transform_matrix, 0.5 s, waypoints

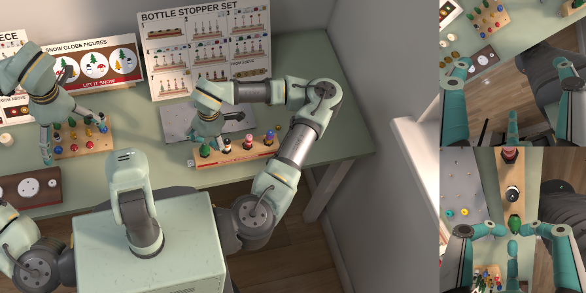R 393 -199 127, 0 0 -100, -83 56 0, 23, tips 0 -20 132, 17 9 133, -17 9 132. L 352 153 375, 0 0 -100, 0 -100 0, 142, tips 0 82 147, 71 -41 147, -71 -41 147. Base. Camera -248 -54 1315, 45 -13 -88, -22 -98 3
right matrix: -0.565 -0.825 0.002 0.393 -0.825 0.565 0.002 -0.199 -0.003 -0.001 -1.000 0.127; gripper: 0.023; thumb: 0.000 -0.020 0.132; index: 0.017 0.009 0.133; middle: -0.017 0.009 0.132
left matrix: 1.000 0.000 -0.002 0.352 0.000 -1.000 0.000 0.153 -0.002 0.000 -1.000 0.375; gripper: 0.142; thumb: 0.000 0.082 0.147; index: 0.071 -0.041 0.147; middle: -0.071 -0.041 0.147
base: 0.000 0.000 0.000

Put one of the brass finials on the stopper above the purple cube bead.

right matrix: 0.083 -0.997 -0.003 0.410 -0.997 -0.083 -0.003 -0.269 0.002 0.003 -1.000 0.141; index: 0.016 0.009 0.132; middle: -0.016 0.010 0.132
left matrix: 1.000 0.000 -0.003 0.351 0.000 -1.000 0.001 0.152 -0.003 -0.001 -1.000 0.375
